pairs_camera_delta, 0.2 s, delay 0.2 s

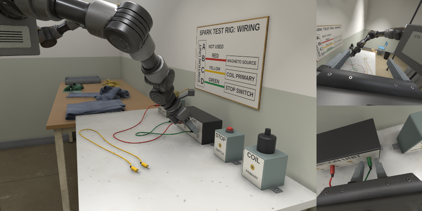R 140 93 943, 61 69 40, 33 23 -91, 31. L -329 -425 1225, 41 31 -86, -91 15 -38, 110. Base. Camera 383, 0 -97 -25

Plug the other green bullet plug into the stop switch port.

R: position x=-19 y=-26 z=-1 rotation rx=+0.0 ry=-1.0 rz=-0.2 | L: position x=+1 y=+0 z=+0 | base forward=+0 left=+0 turn_left=+0.0
